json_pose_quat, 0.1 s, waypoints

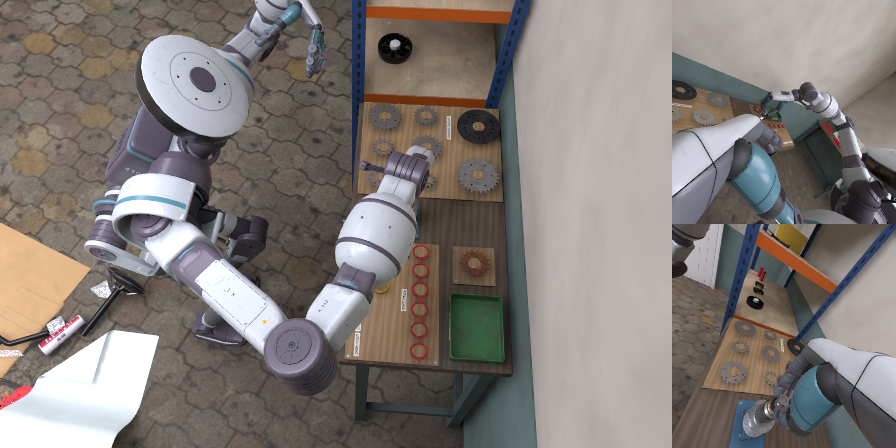R 640 34 985, -1 0 -100, 34 94 0, 10, tips 20 37 153, 34 67 155, 9 67 154. L 296 269 1151, -40 -86 -31, -91 35 20, 119, tips 21 14 152, 30 -130 154, 6 -130 154. Base. Camera 604 -826 2341, -9 47 -88, 99 14 -2
{"right": {"position": [0.640, 0.034, 0.985], "rotation": [0.004, -0.173, -0.985, 0.001], "gripper": 0.010, "thumb": [0.020, 0.037, 0.153], "index": [0.034, 0.067, 0.155], "middle": [0.009, 0.067, 0.154]}, "left": {"position": [0.296, 0.269, 1.151], "rotation": [0.523, 0.505, -0.635, 0.262], "gripper": 0.119, "thumb": [0.021, 0.014, 0.152], "index": [0.030, -0.130, 0.154], "middle": [0.006, -0.130, 0.154]}, "base": [0.000, 0.000, 0.000]}

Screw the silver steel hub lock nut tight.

{"right": {"position": [0.640, 0.035, 0.985], "rotation": [0.002, -0.528, -0.849, -0.001], "gripper": 0.000, "thumb": [0.023, 0.049, 0.151], "index": [0.032, 0.060, 0.153], "middle": [0.009, 0.062, 0.152]}, "left": {"rotation": [0.523, 0.505, -0.635, 0.263], "thumb": [0.021, 0.013, 0.152]}}
